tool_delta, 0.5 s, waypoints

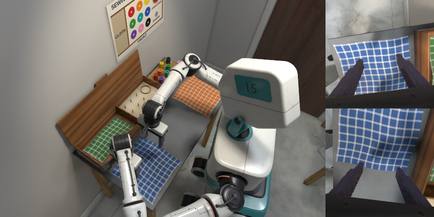R -34 995 520, 0 100 0, -83 0 55, 77. L -136 997 376, -1 100 0, -83 -1 55, 77. Base. Camera 1107, 1 81 58, 100 -1 0

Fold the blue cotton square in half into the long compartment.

R502481548501500500500 L501481548501500500500
